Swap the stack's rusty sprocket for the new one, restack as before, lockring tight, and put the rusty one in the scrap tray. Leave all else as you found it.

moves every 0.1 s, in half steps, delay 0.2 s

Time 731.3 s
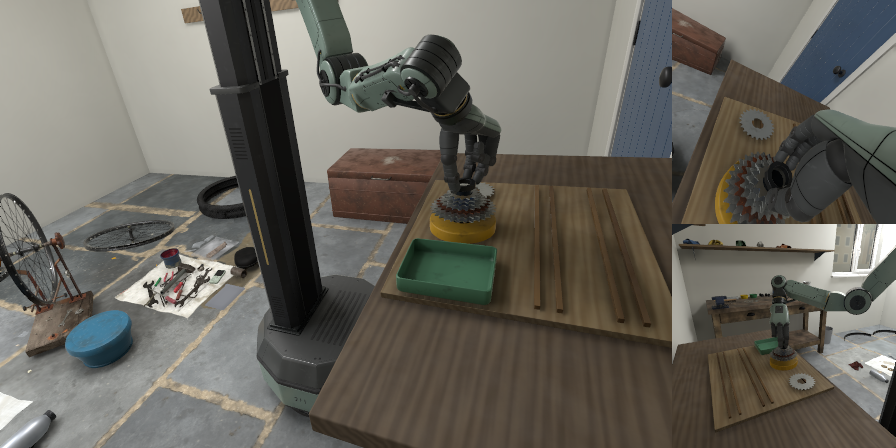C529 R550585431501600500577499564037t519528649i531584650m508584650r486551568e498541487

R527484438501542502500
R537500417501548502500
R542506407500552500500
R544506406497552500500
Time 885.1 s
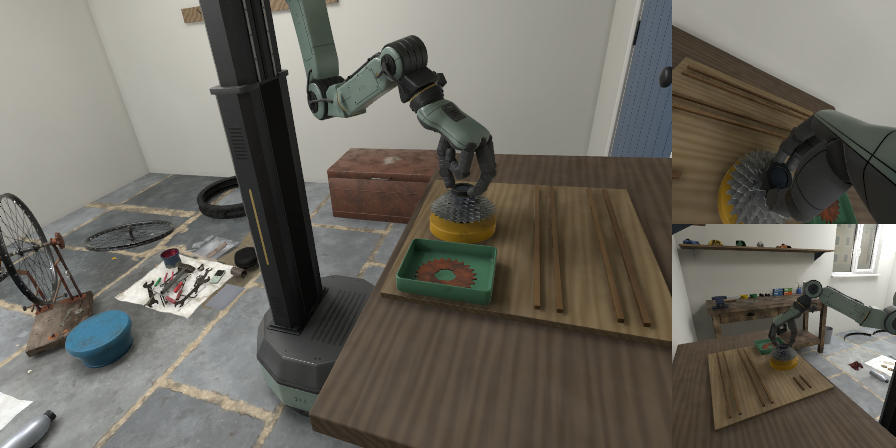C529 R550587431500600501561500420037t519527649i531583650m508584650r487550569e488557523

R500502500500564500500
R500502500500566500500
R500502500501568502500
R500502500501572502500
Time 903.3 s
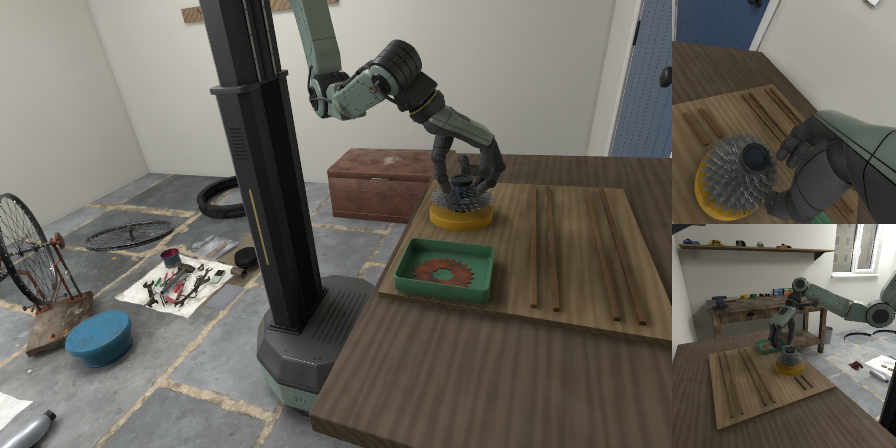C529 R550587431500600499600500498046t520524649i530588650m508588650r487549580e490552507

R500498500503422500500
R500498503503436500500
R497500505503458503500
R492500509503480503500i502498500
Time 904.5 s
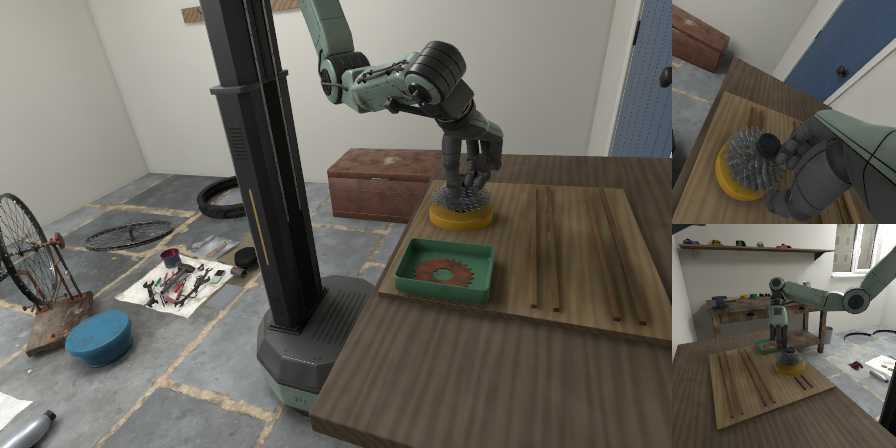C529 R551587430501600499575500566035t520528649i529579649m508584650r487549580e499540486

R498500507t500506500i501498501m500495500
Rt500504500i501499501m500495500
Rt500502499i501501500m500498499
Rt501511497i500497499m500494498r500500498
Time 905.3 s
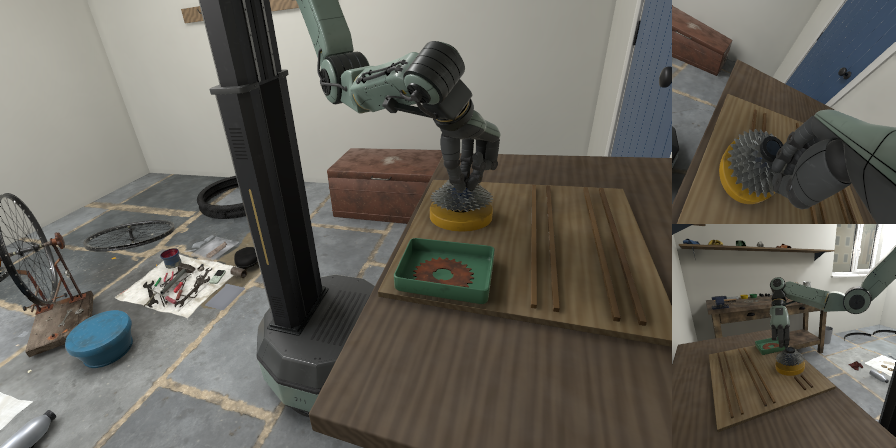C529 R550587431500600500575500567000t521552645i530565648m508565647r487549577e499540486

Rt499488504
hold
R500500500500510500500
R500500500500530500500i500503501
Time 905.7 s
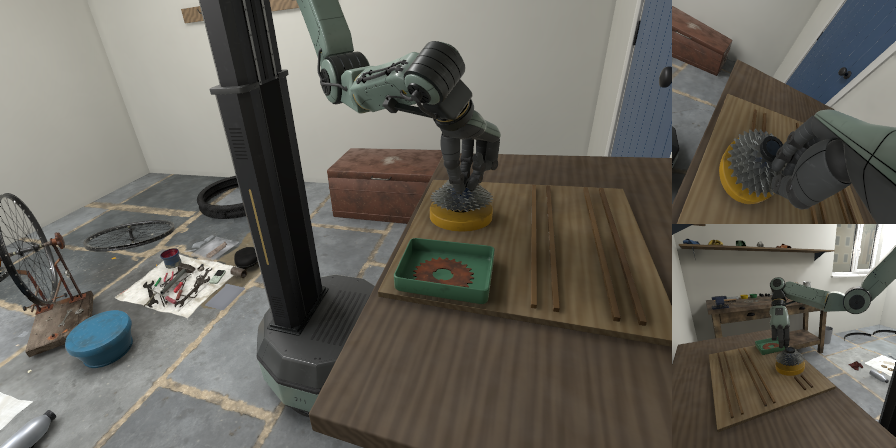C529 R550587431500600500575500567006t520544648i530568649m508570649r487548579e499540486

R500500503500552500500
R500500503498574501500i500503501
R500500503498586501500i501503501
R501500502499586498500
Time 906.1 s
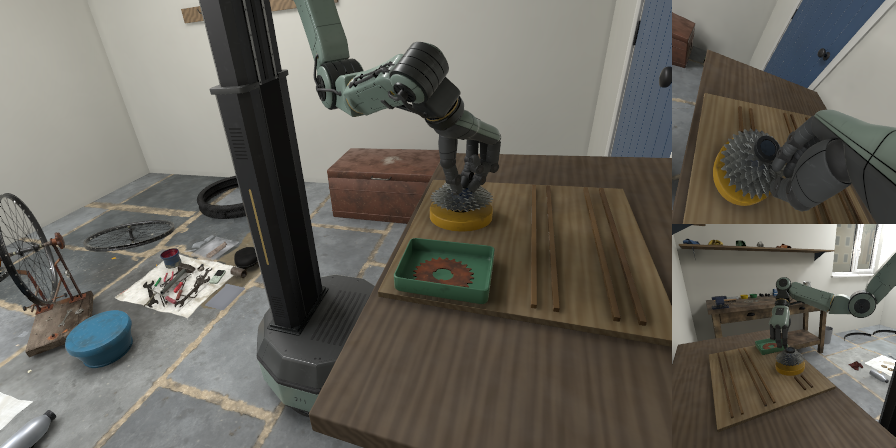C529 R550587431499600501591500542009t520542648i530569650m508571650r487549580e496543491

R500500500499582498500i500499500
R500500500500580500500
R500500500498576501500
R500500500497572500500
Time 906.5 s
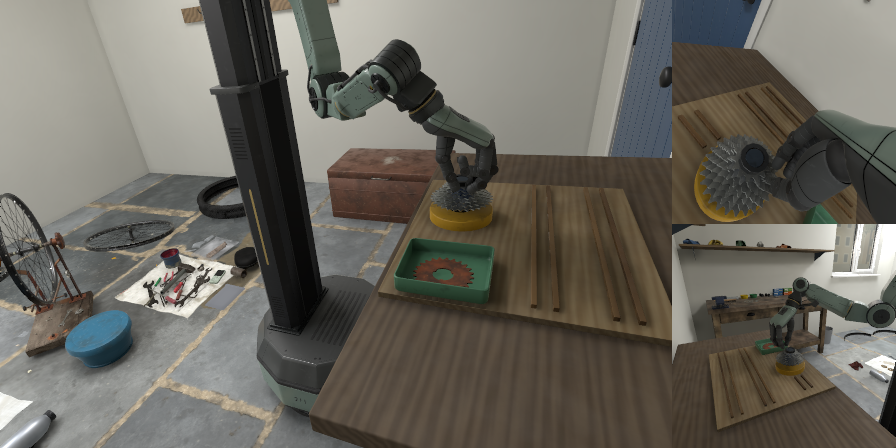C529 R550587431500600501598501479010t520542648i531571650m508571650r487549580e490552507

R501500502497568500500
R501500502498566501500
R502500499498564501500
R502502499498564501500
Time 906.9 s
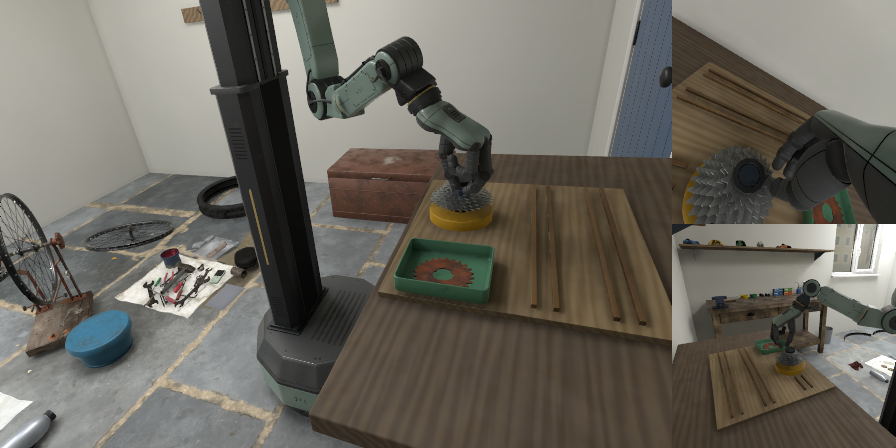C529 R550587431500600501572501431010t520542648i531571650m508571650r487549580e488556520

R502500499498564501500
R501500502498564501500
R501500502498564501500
R502500499500564500500
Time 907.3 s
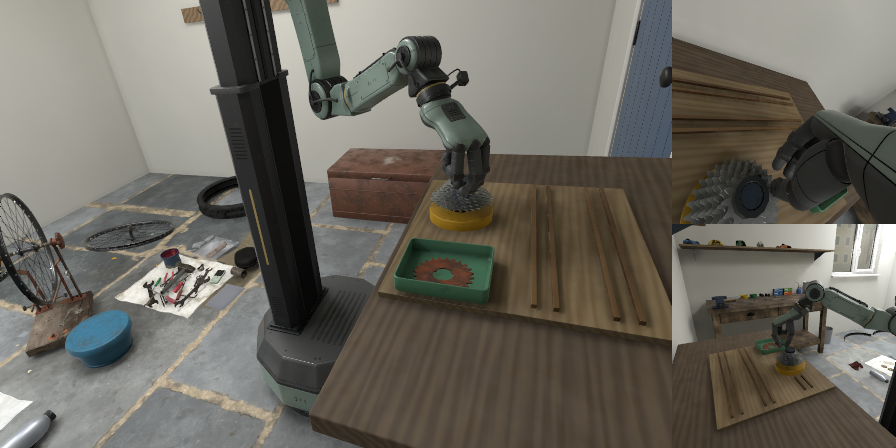C529 R550587431500600500530500405010t520542648i531571650m508571650r487549580e489557525

R502500499500558500500
R502502499501552502500
R502500499501546502500
R500500500501542502500
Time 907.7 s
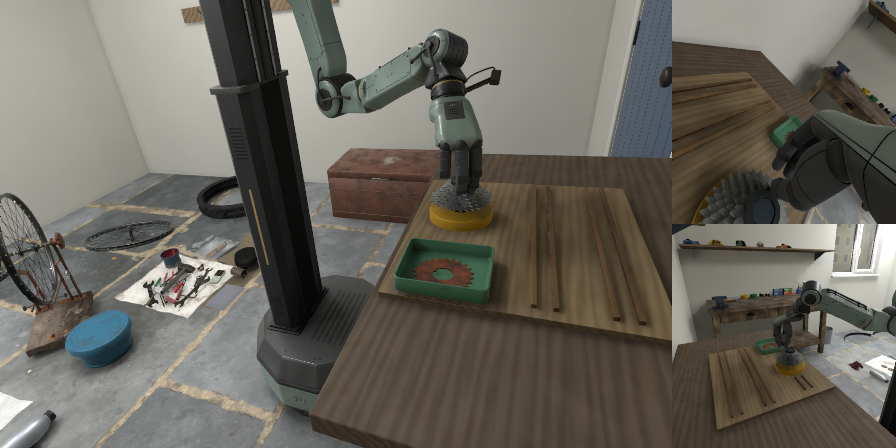C529 R550587431501600500484500401010t519542648i531571650m508571650r487549580e494556523

R501500502500540503500
R502500499500540503500
R502500499501540502500
R500500500500540500500
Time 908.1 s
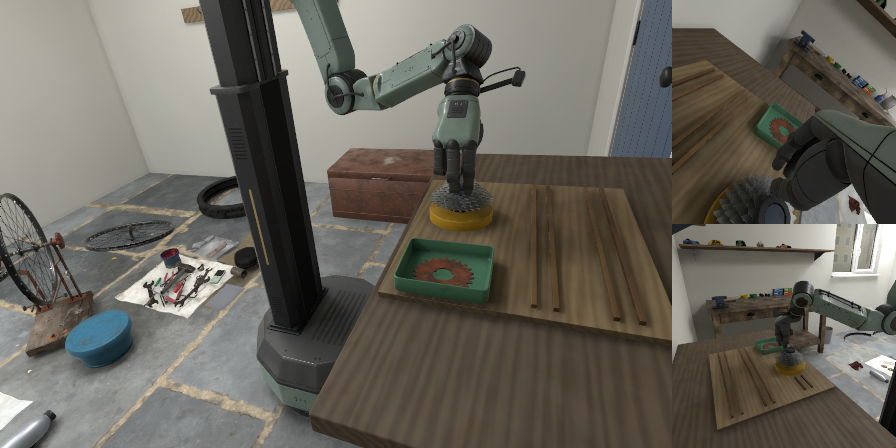C529 R550587431500600500453500412010t519542648i531571650m508571650r487549580e500554519

R500500500500540500500
R500500500501540502500
R500500500501540502500
R502500499500532500500
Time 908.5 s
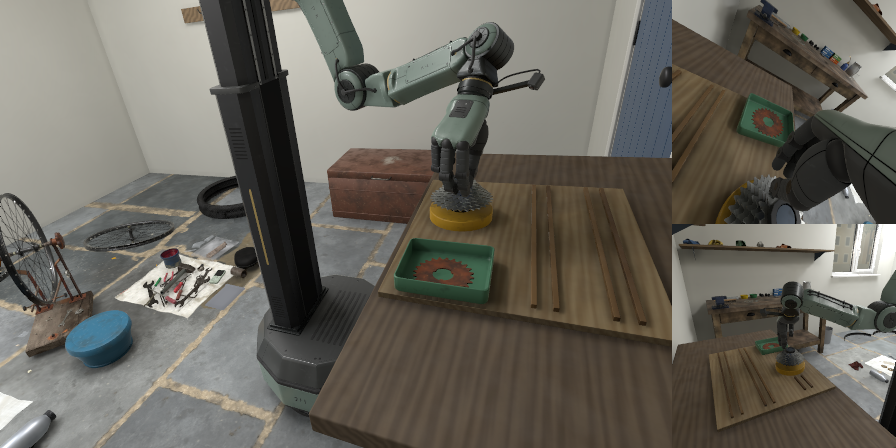C529 R550587431500600499431500428010t520542648i531571650m508571650r487549580e507550513

hold
hold
hold
hold
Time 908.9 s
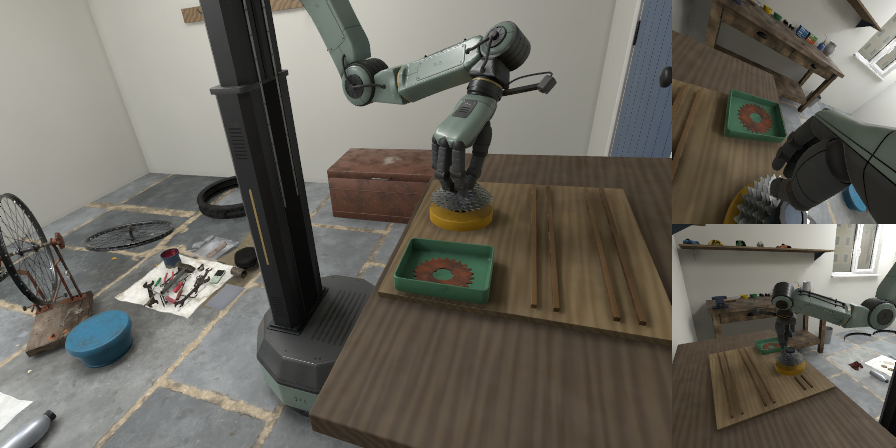C529 R550587431500600499416499445010t520542648i531571650m508571650r487549580e512547509

Rt500498500i500502499m500502500
R500500500t500495500i500505499m500505500
Rt500492500i500509500m500508500
R500500500500502500500t500490500i500510500m500510500
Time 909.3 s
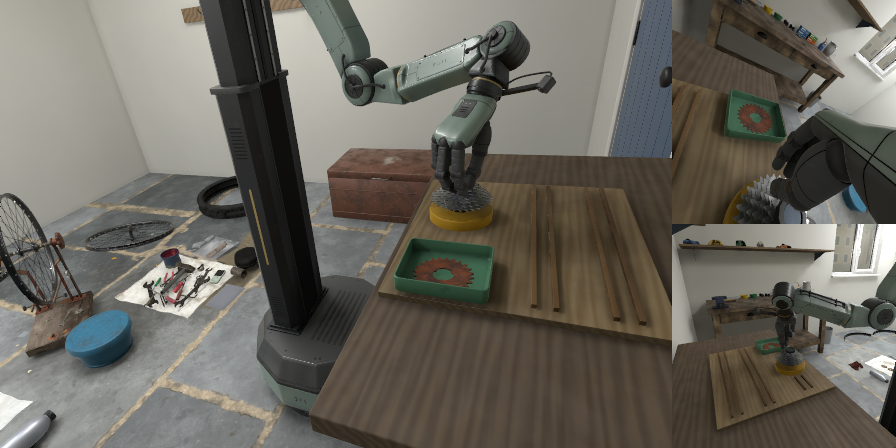C529 R550587431500600500417499445012t519541648i531571650m508572650r487549580e512547509

Rt500489500i500511500m500511500
Rt500490500i500509500m500509500
hold
hold
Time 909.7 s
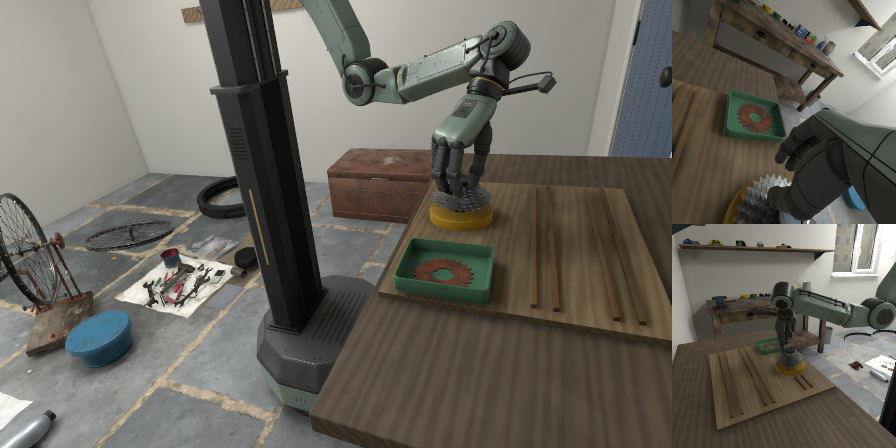C529 R550587431500600500416499446037t519529648i531584649m508585650r487549580e512547509

hold
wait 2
R498500501500498500500
R497500503500494500500
R497500503500476500500
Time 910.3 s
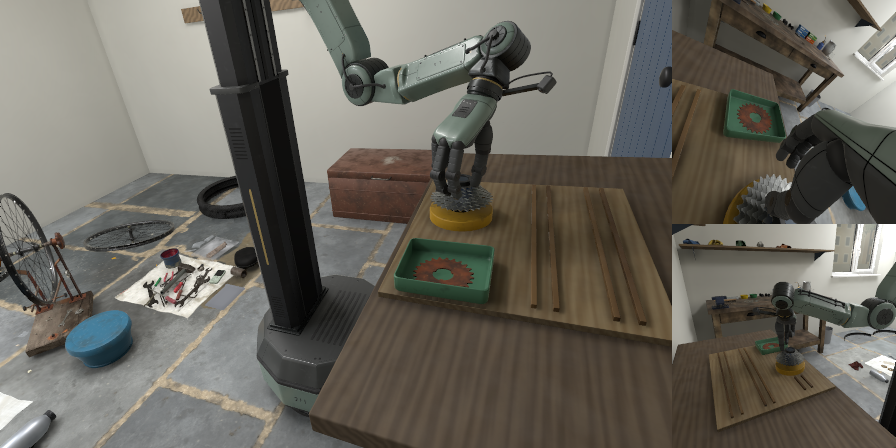C529 R550587431500600500416499445045t519524648i531588650m508588650r487549580e512547509

R500500503500456500500
R500500503502436499500
R498500501500422500500
R495500504500418500500t493500500
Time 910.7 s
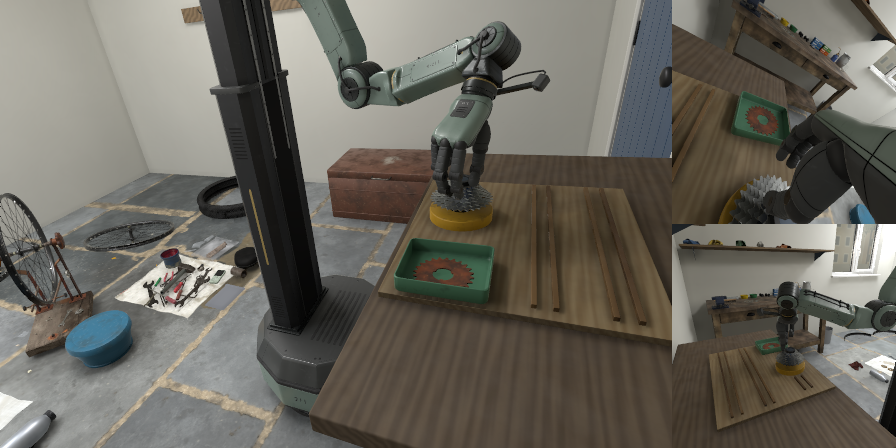C529 R550587431500600500424500435045t521524649i531588650m508588650r487549580e508550512

R492502506500420500500t489498500
R491502508500422500500t487494501
R491500508500426500500t484488501
R494502508500430500500t486483501
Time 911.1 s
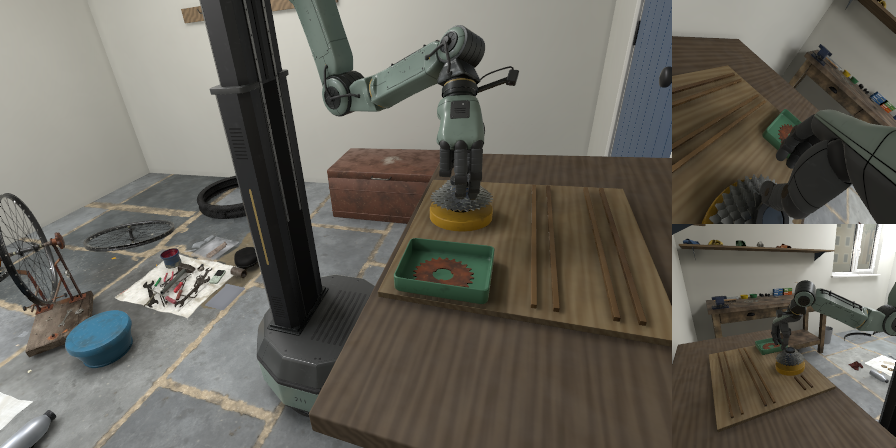C529 R551587430500600500471500404038t531531648i531588650m508588650r487549580e497555521

R496504508500432500500t489481502
R500504506499434498500t496485501
R500502500500436497500t504497501
R499500498502436499500t507504500
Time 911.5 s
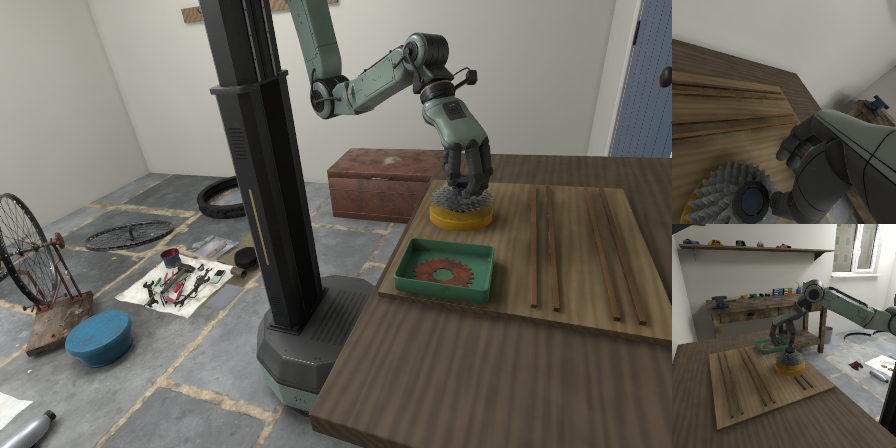C529 R550587431499600500531501405046t512523648i531588650m508588650r487549580e489557524

R499498498502436499500t506506500
R499498498500434497500t504505500
R500500500499432498500t502502500
R502500499500430500500
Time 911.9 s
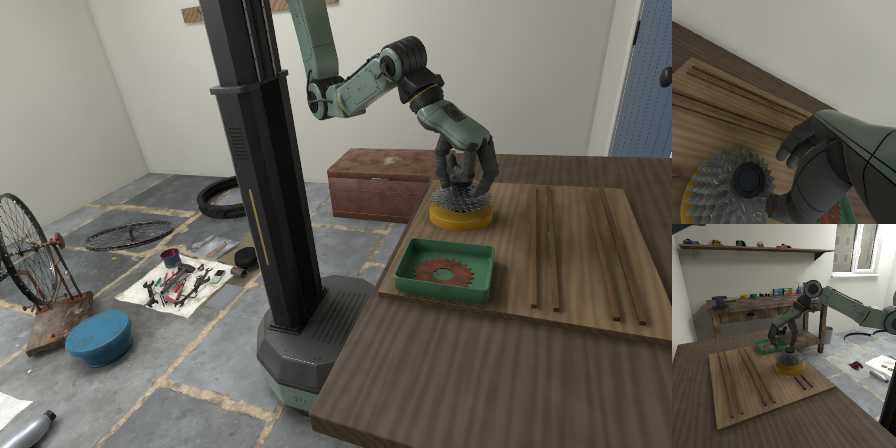C529 R550587431499600500573501432047t518522649i531588650m508588650r487549580e488556521

R499500498503426500500
R499500498503420500500
R499500498500418500500
R500498500500416500500
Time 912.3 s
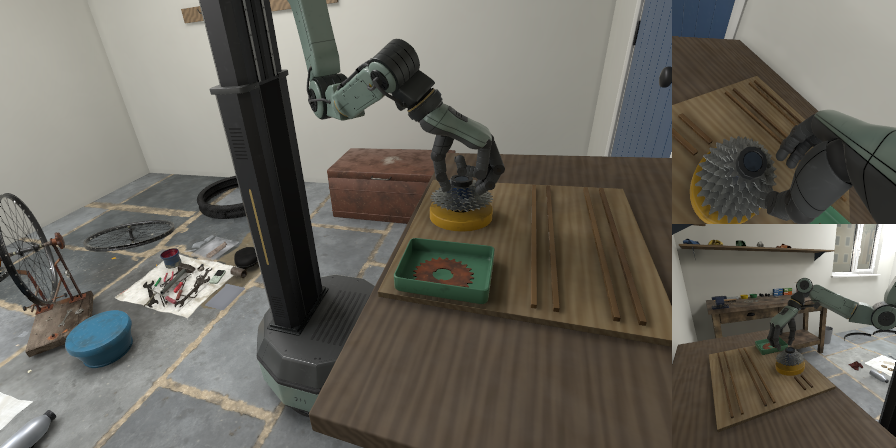C529 R550587431500600500598500480045t519524649i531588650m508588650r487549580e489553510

R500498500503414500500
R500498500503426500500
R500500503501442502500
R496502508501464502500
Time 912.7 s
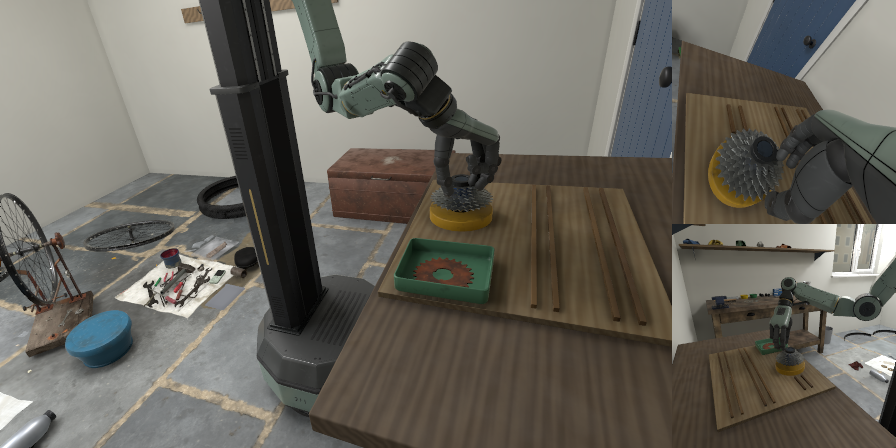C529 R550587431500600499590500543045t520524649i530588650m508588650r487549580e495545493

hold
R491502511i504499500
Ri505499501
Rt500501500i504500500m500499500
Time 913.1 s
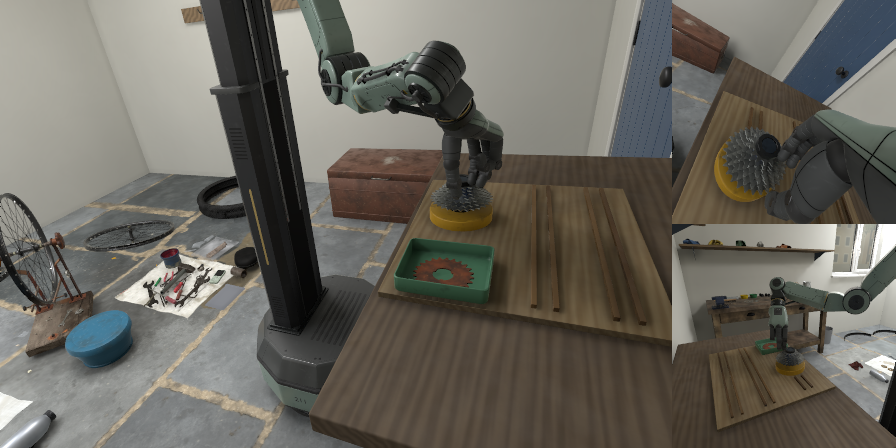C529 R551587430501600499575499566045t520524649i528588650m508588650r487549580e499540486

Rt500504500i503497500m500496500
Rt500508500i503493500m500492500
Rt500510500i503490500m500490500
Rt500511500i503489500m500489500
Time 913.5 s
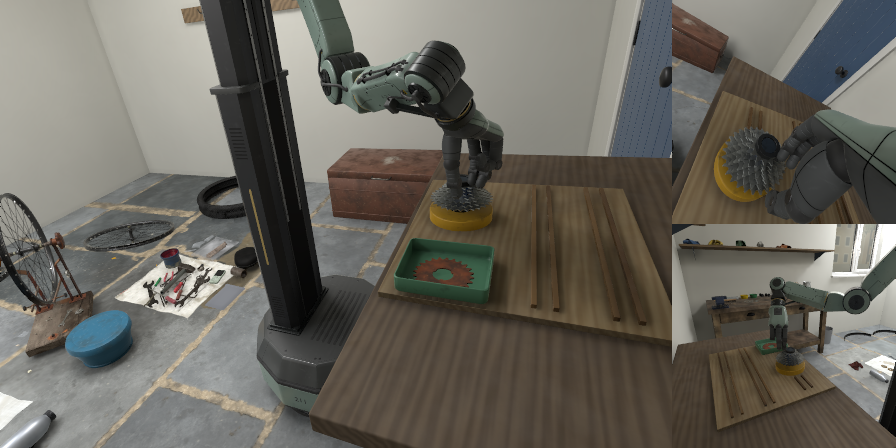C529 R551587430502600499576499565044t520525649i528588650m508587650r487549580e499540486

Rt500510500i503489500m500490500
Rt500503500i502496500m500495500
Rt500503500i501498500m500497500
Rt500501499i501501500
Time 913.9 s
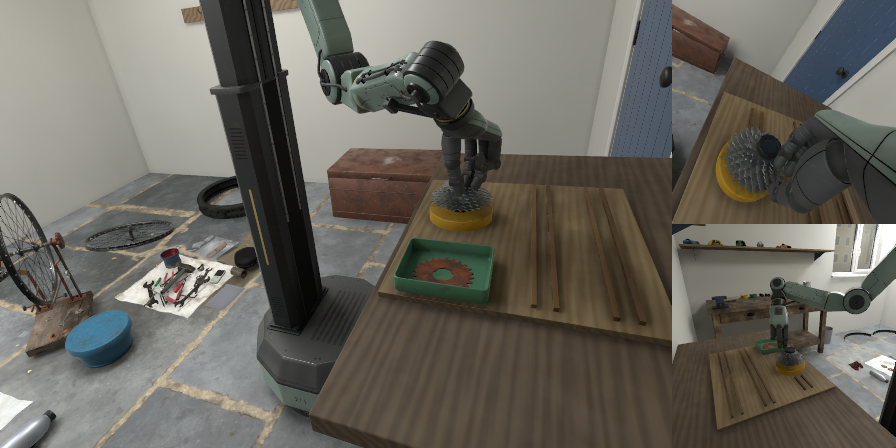C529 R550587430501600500575499566015t520539649i530572649m508572650r487549580e499540486

Rt501511497i500497499m500495498r500500498
Rt502521492i499491497m499490495r500500496
Rt503526490i499488496m499487494
Rt502517493i499491497m499492496r500500496
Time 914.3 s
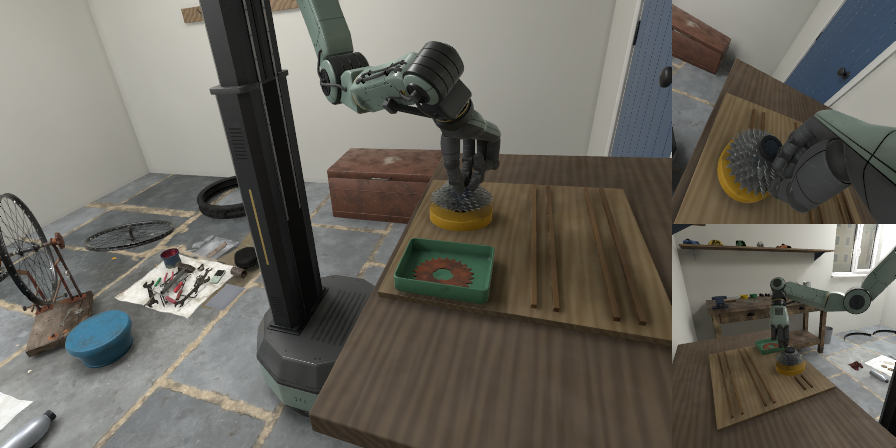C529 R550587431501600500575499566004t520545647i530569648m508568649r487549579e499540486

Rt501507498i500495499m500497500r500500497
Rt499487505i501505502m501509504r500500504
Rt498486505
Rt499489504
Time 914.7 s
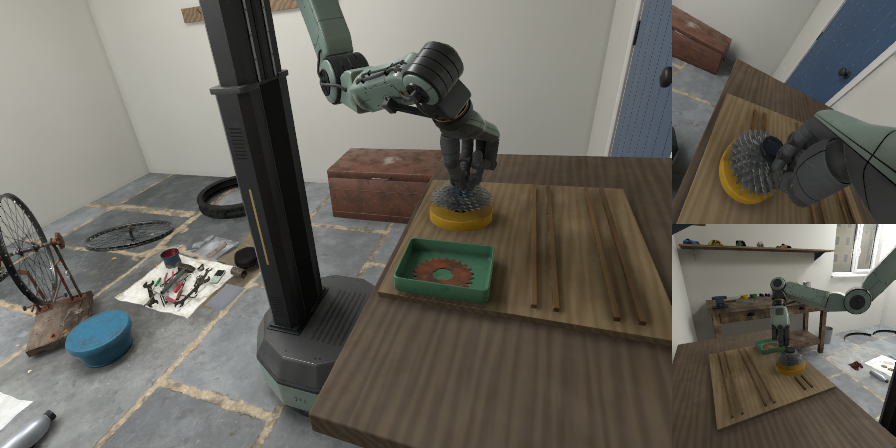C529 R550587431500600500575500566000t521554644i530566648m507563647r487549574e499540486

Rm500502501
Rt500499500i500503501
R501500502501502502500
R501500502501520502500i501503502
R501500502500544500500
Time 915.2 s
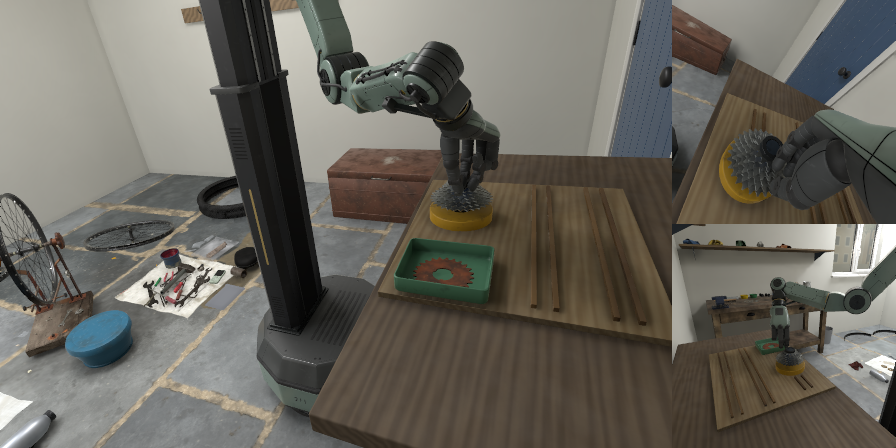C529 R550587431500600500575500566009t520542649i530569649m508571650r487549580e499540486

R498500501497566500500i501504502
R500500503498584501500i501505501
R501500502500588500500i500503500
R501500502499584498500i500501500
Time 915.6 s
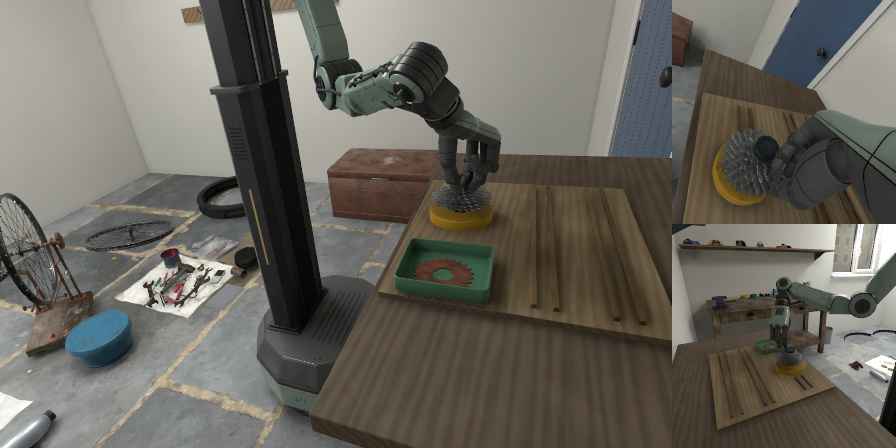C529 R550587431499600500591501541010t519541649i531570651m508571650r487549580e495545493

R500500500499582498500i500499500
R500500500499578498500i500498499
R500500500497574500500
R501500502498570501500
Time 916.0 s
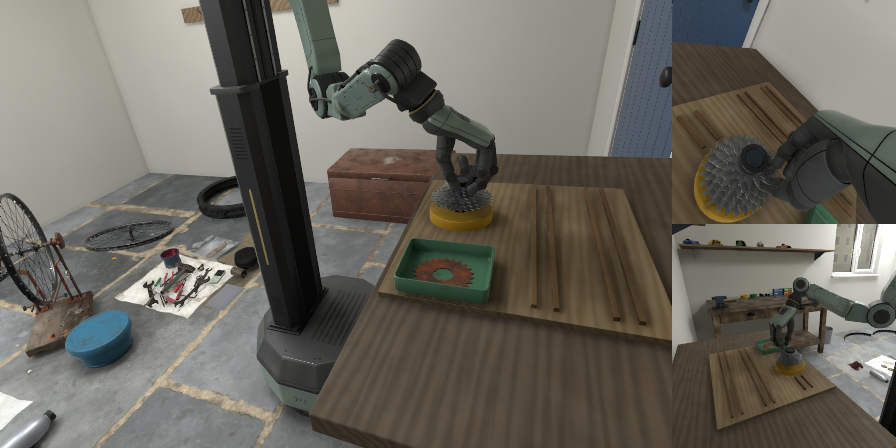C529 R550587431499600501597501477011t519542649i531573651m508571650r487549580e489553510

R500500500498568501500
R500500500498566501500
R500500500497564500500
R500500500497564500500
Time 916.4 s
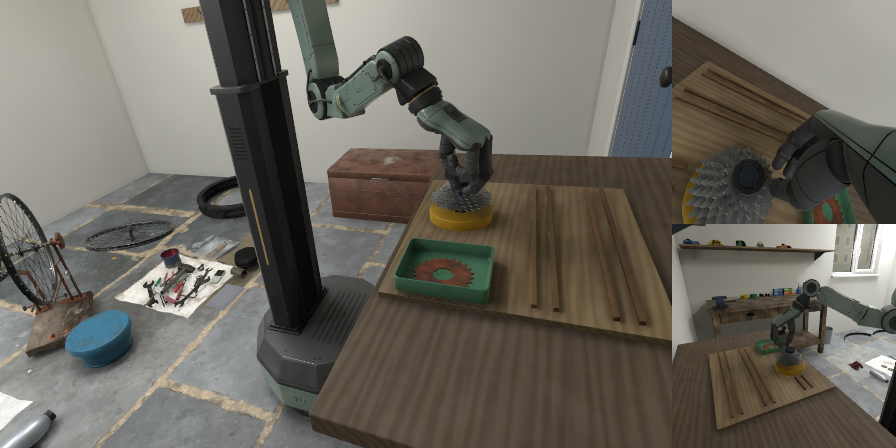C529 R550587431500600501571501430010t519542649i531571650m508571650r487549580e488556521

R501500502498564501500
R503500500501564502500
R502500499500564500500
R502500499498560501500
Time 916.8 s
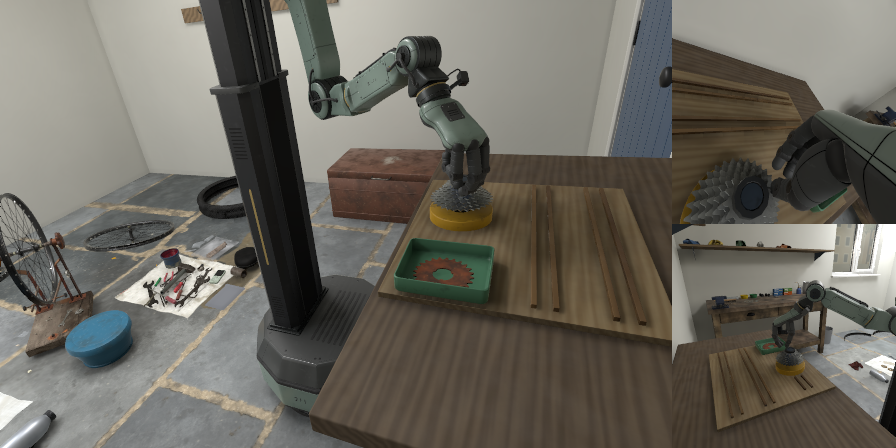C529 R550587431500600500535500406010t519542649i531571650m508571650r487549580e489557525

R500500500500556503500
R502500499501550502500
R503500500501542502500
R503500500501540502500
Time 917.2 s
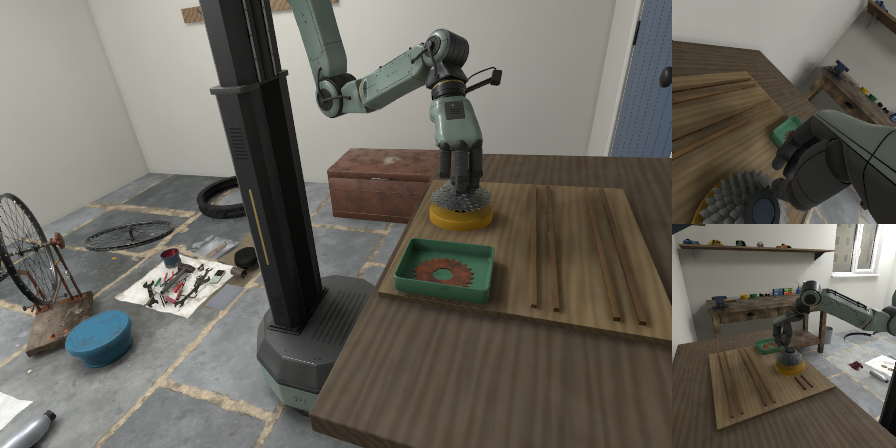C529 R550587431500600500483500401010t519542648i531571650m508571650r487549580e495556522

R500500500500540500500
R500500500500540500500
R499500498501540502500
R499500498501540502500
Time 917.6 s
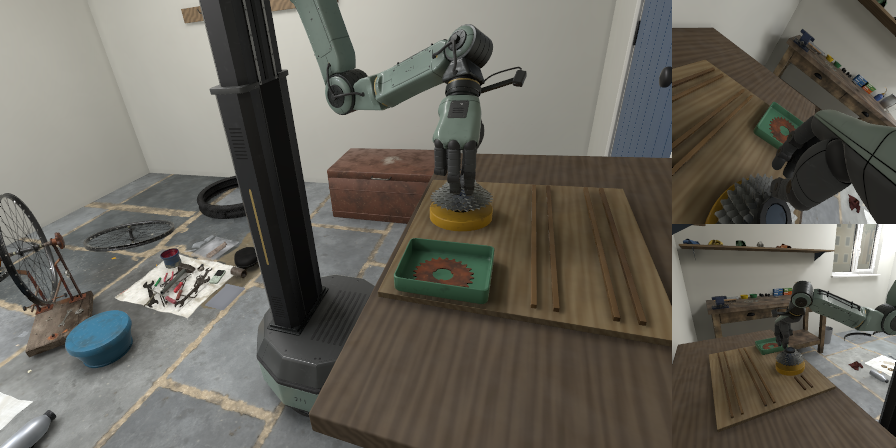C529 R550587431500600500452500412010t519542649i531571650m508571650r487549580e501553518

R502500499501540502500
R502498499501540502500
R500498500500536500500
R500500500500522500500
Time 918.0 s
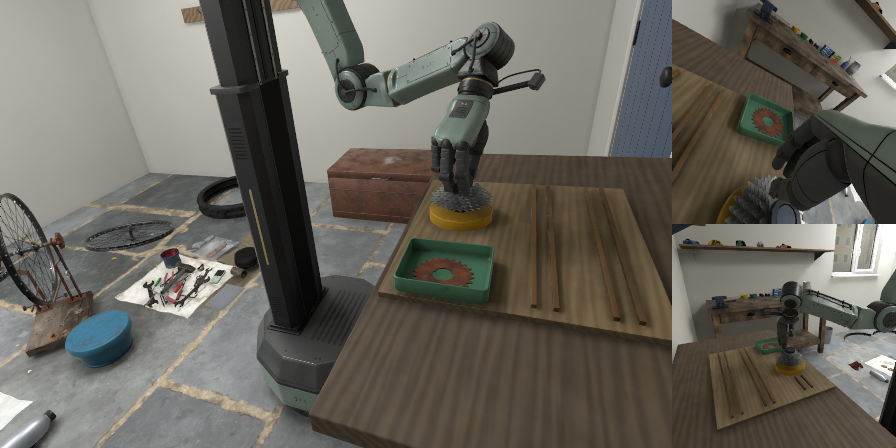C529 R550587431500600500427500431010t519542649i531571650m508571650r487549580e508550512

hold
hold
Rt500498500i500502500m500502500
Rt500494500i500506500m500506500
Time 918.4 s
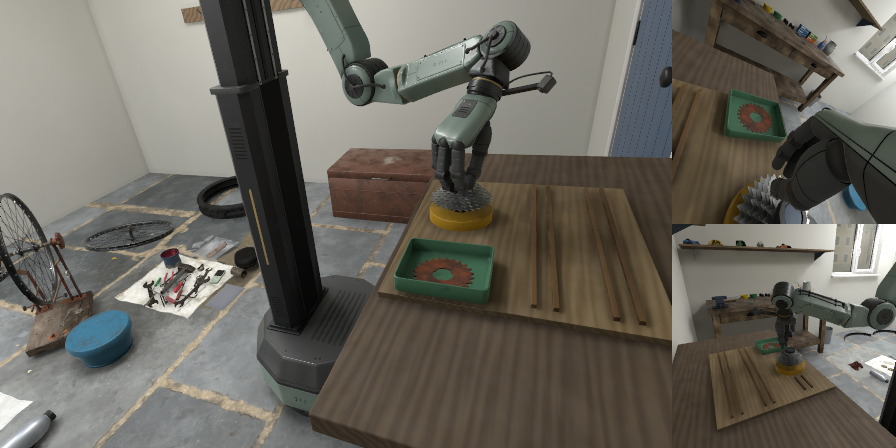C529 R550587431500600500416500445010t519542649i531571650m508571650r487549580e512547509

Rt500491500i500509500m500509500
Rt500489500i500510500m500510500
Rt500489500i500510500m500511500
Rt500491500i500508500m500508500
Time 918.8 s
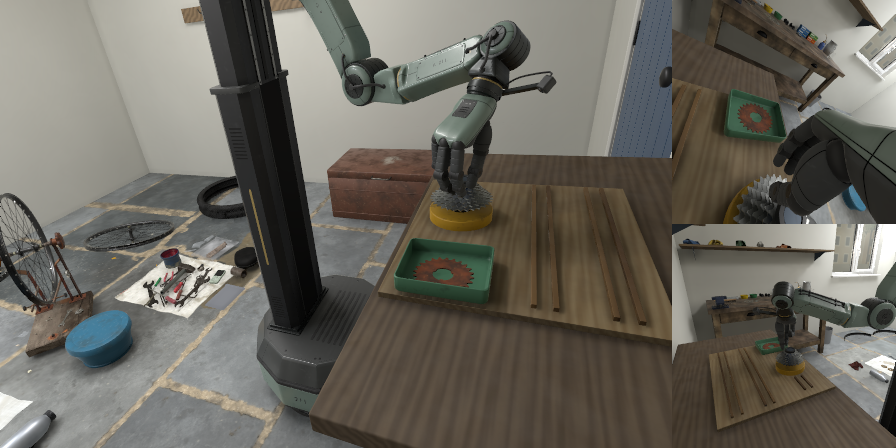C529 R550587431500600500416500445021t519536649i531576650m508576650r487549580e512547509

Rm500505500
hold
hold
hold
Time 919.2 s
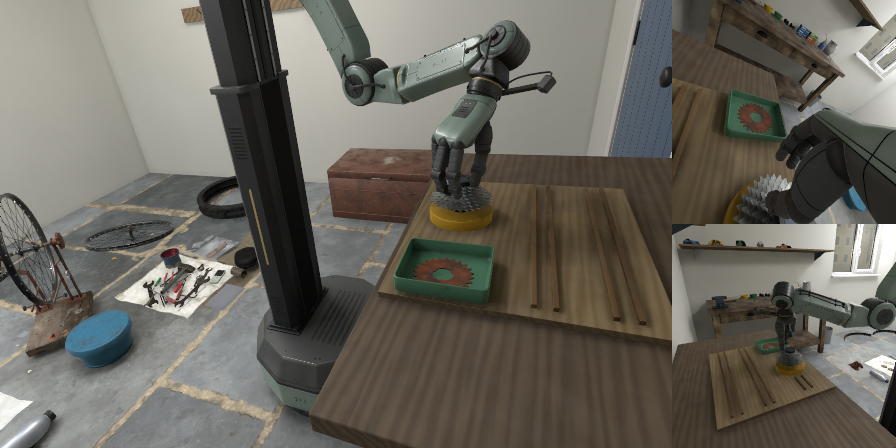C529 R550587431500600500417500445044t519524649i531588650m508588650r487549580e512547509

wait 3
R498500501
R498500504500494500500
R500500503500474500500
R498500501500454500500
R498500501500434500500
R497500503500420500500
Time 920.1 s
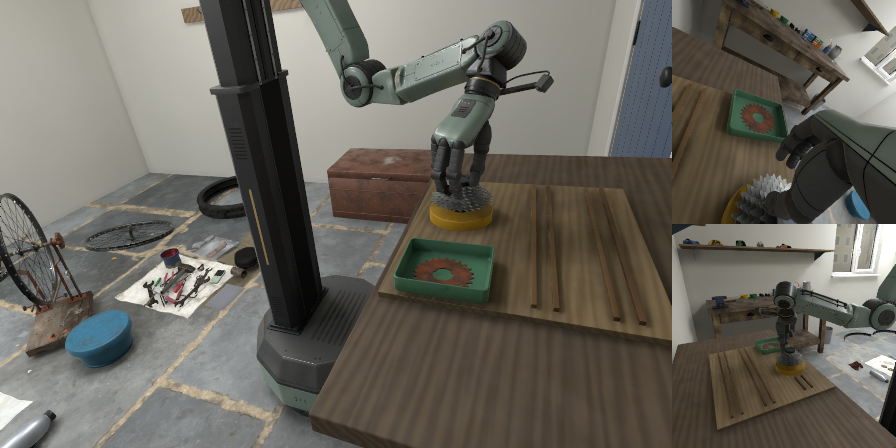C529 R550587431500600500422500438045t519524649i531588650m508588650r487549580e510549511

R495502504500418500500t493501500
R491502505500422500500t489500500
R487502506500424500500t484498500
R485502507500426500500t480494501
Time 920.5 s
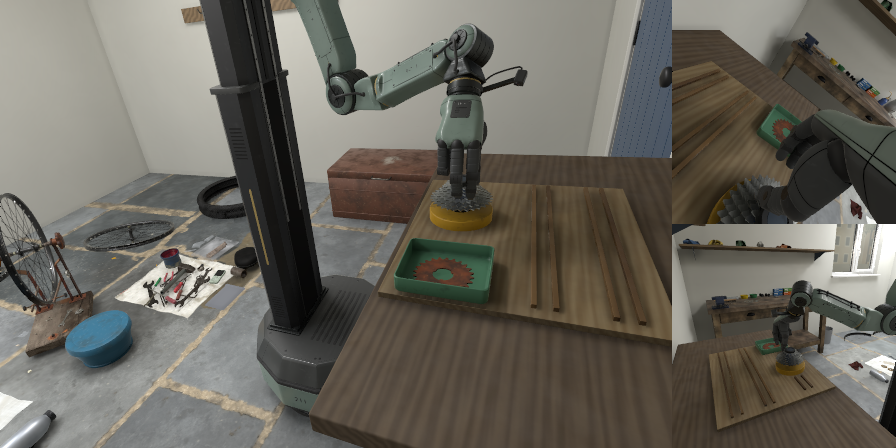C529 R551587430500600500466500406043t533526648i531588650m508588650r487549580e499554519

R486500509500430500500t478486501
R492500509500432500500t482483501
R498506507500432500500t488483501
R502502499499434498500t501495501
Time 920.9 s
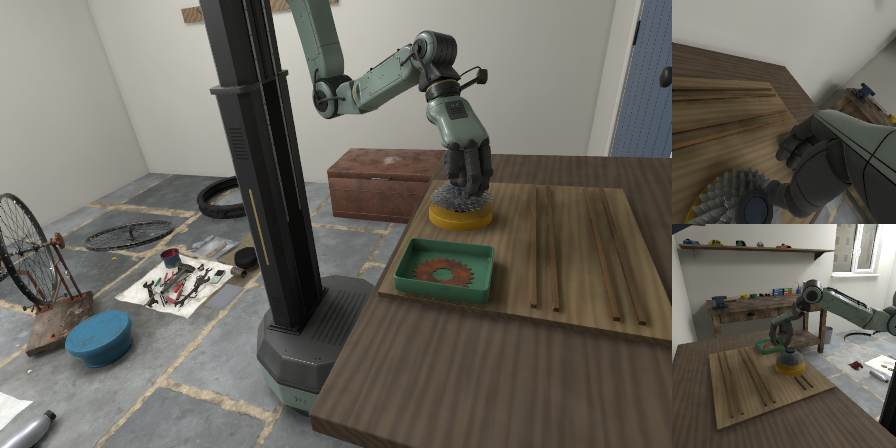C529 R550586430500600500519500402035t520534647i531588650m508588650r487549580e491556524

R500500497500436497500t509502501
R499500498502436499500t510505500
R497498500502434499500
R500500500502430499500
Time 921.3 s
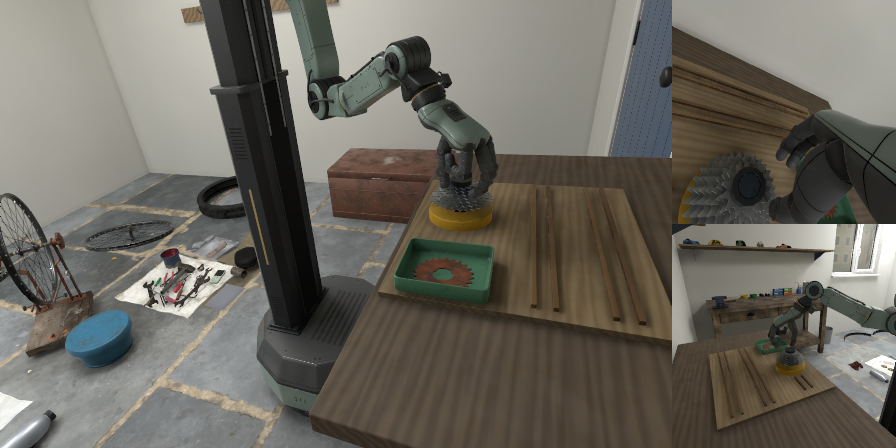C529 R550587431499600500560500420050t511519649i531588650m508588650r487549580e487557523

R502500499500430500500
R499500498500426500500
R499500498502420499500
R499498498503418500500
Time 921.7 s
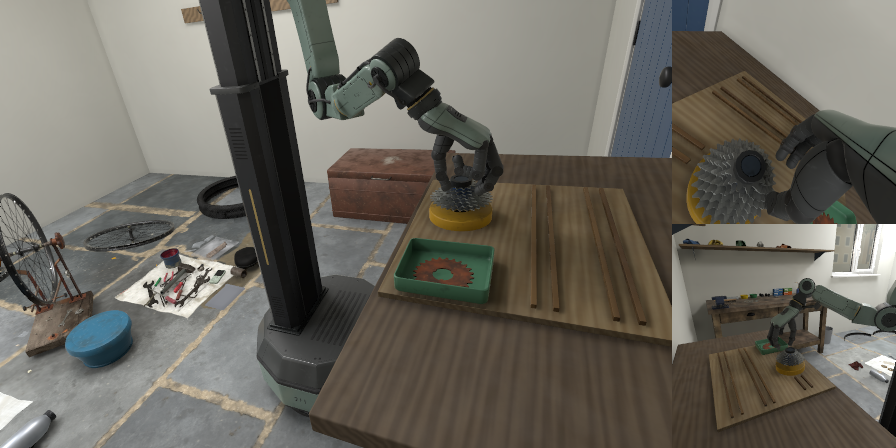C529 R550587431499600499594500467045t519524648i531588650m508588650r487549580e489554513

R499498498501416502500
R500498500501416502500
R501498502503426500500
R500500503503442500500
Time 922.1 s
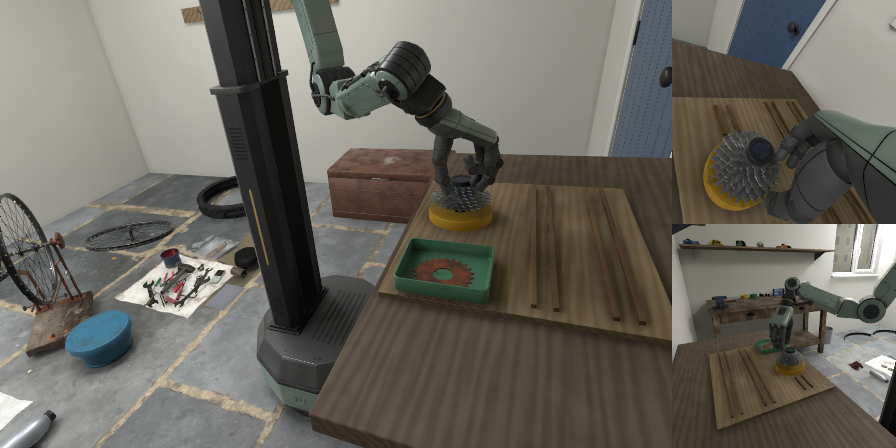C529 R550587431500600499598500521045t519524648i531588650m508588650r487549580e493547497

R495500507501468502500
hold
hold
Rt500501500i503499500m500498500
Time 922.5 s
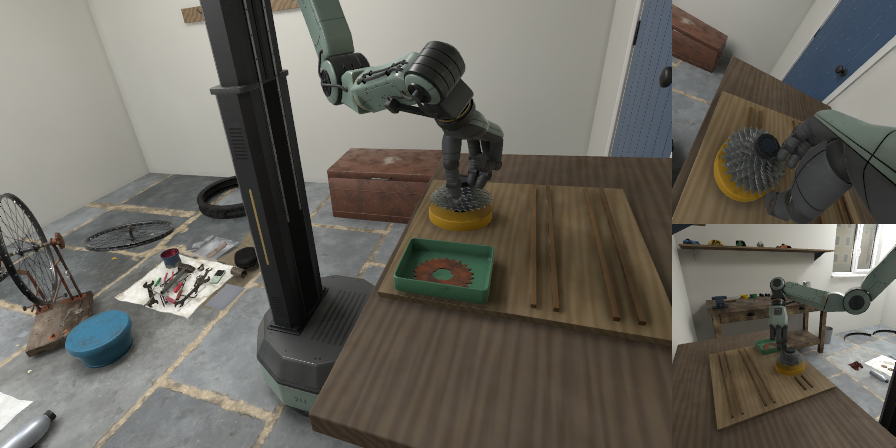C529 R551587430501600499576500565046t519524648i528589650m508588650r487549580e499540486

Rt500504500i503496500m500494500
Rt500508500i503493500m500491500
Rt500510500i502489500m500490500
Rt500510500i502488500m500490500
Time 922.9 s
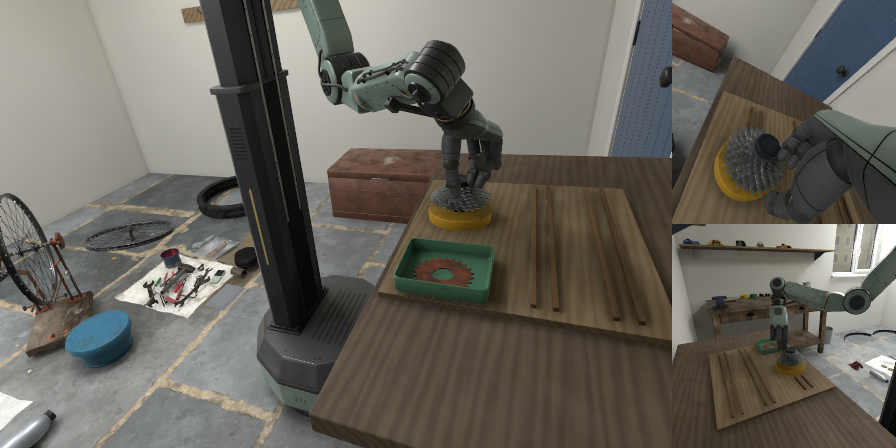C529 R551587430501600499576500565045t519524648i528589650m508587650r487549580e499540486

Rt500510500i502487499m500495499
Rt500504500i503485499m500495500
Rt500502500i503491499
R490502506503496503500t500502500i502492499
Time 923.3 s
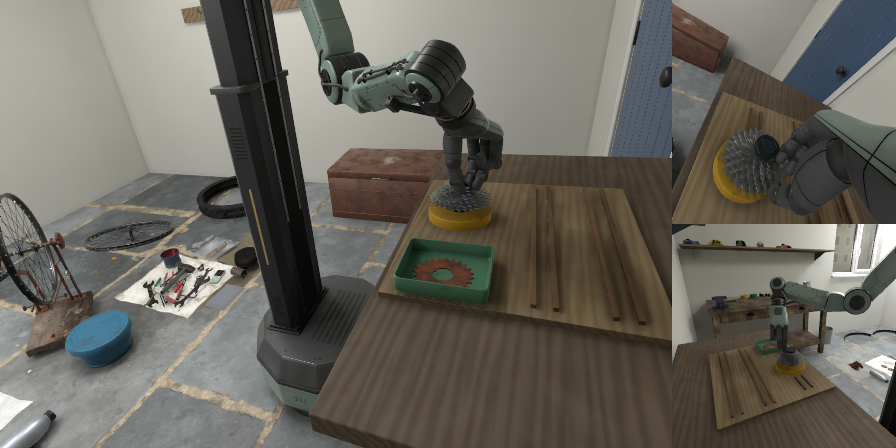C529 R551587430501600499576500565023t519537649i528584651m508574650r487549580e499540486

Rt500501499m500499499
Rt501511496i501490497m500494497r500500498
Rt502521492i500485495m499489495r500500496
Rt503526490i499482494m499487494
